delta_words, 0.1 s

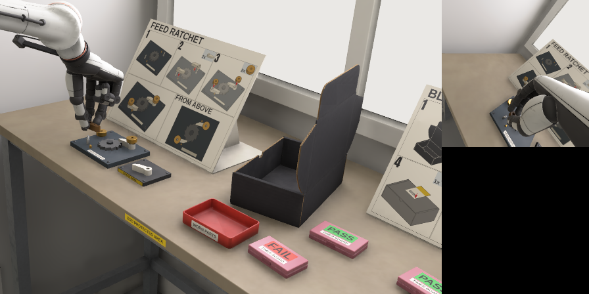R -277 547 1336, 0 100 0, 36 0 93, 7, tips 22 52 177, 34 80 178, 9 81 178, -14 60 80, -31 60 73. Camera 625, 3 41 91, 100 -7 0

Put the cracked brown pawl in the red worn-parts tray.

R right 32 up 21 near 29 cw 11 close 7t501514495i499494498m500493497r500501499l501500500
